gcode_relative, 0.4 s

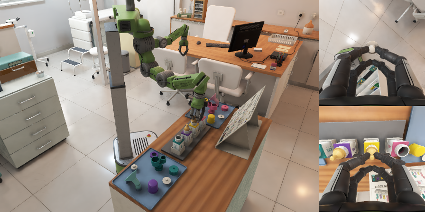R 306 -659 149, 0 2 -100, 76 65 1, 5, tips 18 -10 146, 18 11 146, -18 6 146, -18 -5 146. L 588 450 122, 0 0 -100, 97 -26 0, 11, tips 19 13 146, 18 -13 146, -18 -4 146, -18 7 146. Base. Camera -158 -1679 952, 19 82 -55, 97 -23 -1

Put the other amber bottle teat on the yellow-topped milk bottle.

T1 G91 G1 X-0.1 Y0.1 Z-3.4 A0.0 B0.0 C0.0 S0.0
T2 G91 G1 X0.0 Y0.0 Z0.0 A0.0 B0.0 C0.0 S0.0
